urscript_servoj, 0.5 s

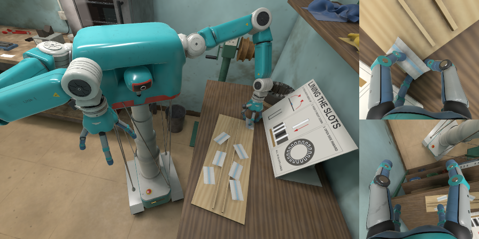R joints 84 43 -53 107 97 -107 -8, 401 -125 1185, 0 0 -100, 0 100 0, 126, tips 0 -73 123, 72 0 123, 0 72 123, -72 0 123. L joints 35 111 -91 110 -72 25 -130, 229 578 914, 15 -10 -98, -55 -83 0, 38, tips 0 24 124, 42 0 122, 0 -28 124, -101 0 104. Torso joints 557. Base. Camera 767 -35 1605, -66 24 -71, 31 95 3
servoj([1.4612, 0.7490, -0.9334, 1.8618, 1.6975, -1.8689, -0.1453]) # right
rq_move(0) # right
set_thumb([0.000, -0.073, 0.123]) # right
set_index([0.072, 0.000, 0.123]) # right
set_middle([0.000, 0.072, 0.123]) # right
set_ring([-0.072, 0.000, 0.123]) # right
servoj([0.6182, 1.9362, -1.5852, 1.9270, -1.2521, 0.4282, -2.2718]) # left
rq_move(178) # left
set_thumb([0.000, 0.024, 0.124]) # left
set_index([0.042, 0.000, 0.122]) # left
set_middle([0.000, -0.028, 0.124]) # left
set_ring([-0.101, 0.000, 0.104]) # left
set_torso([0.557])
set_base([0.000, 0.000, 0.0000])

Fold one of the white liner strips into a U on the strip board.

servoj([1.4630, 0.7466, -0.9343, 1.8582, 1.6973, -1.8695, -0.1460]) # right
servoj([0.6186, 1.9239, -1.5834, 1.9193, -1.2752, 0.4441, -2.2476]) # left
rq_move(200) # left
set_thumb([0.000, 0.020, 0.122]) # left
set_index([0.041, 0.001, 0.123]) # left
set_middle([0.000, -0.022, 0.124]) # left
set_base([0.000, 0.000, 0.0002])
